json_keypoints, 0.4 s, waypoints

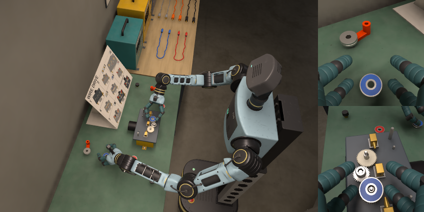R 496 -75 134, 11 74 -66, 99 -14 0, 39, tips 19 -28 131, 19 27 130, -19 27 131, -19 -27 130. L 714 151 52, 70 -40 -59, -50 -87 0, 49, tips 19 33 131, 19 -32 131, -19 -33 131, -19 32 131. Base. Camera 408 704 1349, 4 -58 -82, -99 -16 6
{"right": {"points": [482.9, -163.5, 213.7, 466.2, -70.4, 134.1, 525.0, -79.0, 133.9], "thumb": [18.6, -28.3, 130.8], "index": [18.6, 27.3, 130.4], "middle": [-18.6, 26.6, 130.5], "ring": [-18.6, -26.8, 130.4]}, "left": {"points": [629.7, 198.6, 123.5, 696.5, 120.6, 52.4, 730.6, 180.4, 52.3], "thumb": [18.6, 32.8, 131.3], "index": [18.6, -32.3, 130.9], "middle": [-18.6, -32.6, 130.8], "ring": [-18.6, 32.2, 130.9]}, "base": [0.0, 0.0, 0.000]}

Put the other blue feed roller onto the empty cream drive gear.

{"right": {"points": [506.4, -173.6, 246.2, 466.4, -105.2, 150.5, 530.5, -98.3, 150.3], "thumb": [18.6, -29.9, 130.6], "index": [18.6, 30.3, 131.0], "middle": [-18.6, 30.6, 131.0], "ring": [-18.6, -30.7, 130.8]}, "left": {"points": [636.6, 194.1, 101.9, 702.1, 117.1, 28.8, 736.3, 176.8, 28.8], "thumb": [18.6, 32.4, 131.3], "index": [18.6, -32.4, 130.9]}, "base": [0.0, -0.1, 0.000]}
